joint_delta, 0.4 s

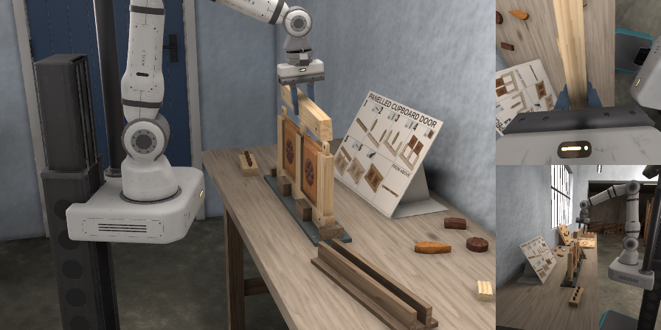R joints -10 0 115 0 61 84, 462 70 325, 8 1 -100, -96 -27 -8, 28. Torso joints 499. Base. Camera 544 -1542 739, -13 93 -33, 99 13 -2

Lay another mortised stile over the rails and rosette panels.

R392474564500494565473 B500500500
